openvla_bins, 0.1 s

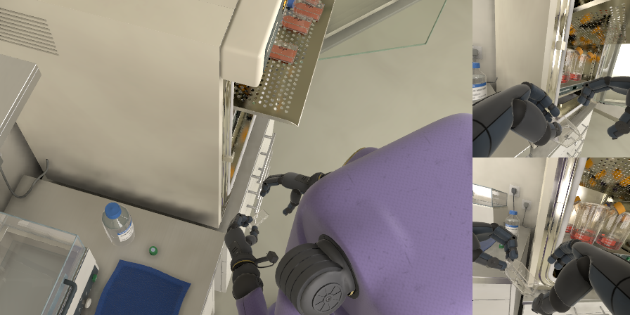R 105 114 1604, -48 62 62, -72 -68 13, 60, tips 17 3 106, 26 78 107, 7 78 107. L 36 176 1576, 41 -30 86, 73 68 -11, 9, tips 16 -28 105, 26 -52 106, 7 -52 106. Camera 2505, 3 -48 -88

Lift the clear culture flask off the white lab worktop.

127 129 128 127 128 129 167 128 125 128 128 130 128 128 130 128 128 128 128 128 128 128 0 128 128 128 128 128 128 128 128 128
